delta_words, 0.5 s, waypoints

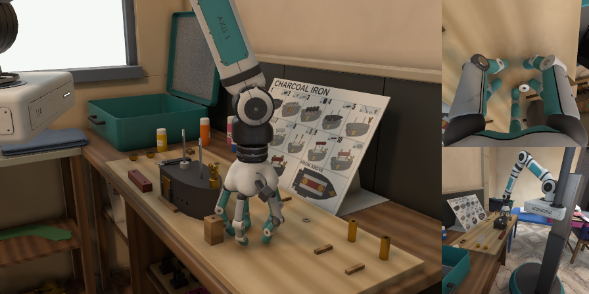R 57 393 736, 0 100 0, -72 0 70, 56, tips 0 -36 147, 34 -11 147, 21 29 147, -21 29 147, -34 -11 147. Base. Camera 428, 0 29 96, 100 1 0

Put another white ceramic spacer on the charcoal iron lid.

R left 1 up 63 away 1 cw 7 close 18t500510500i491503500m495493500r505493500l509503500 B500500500
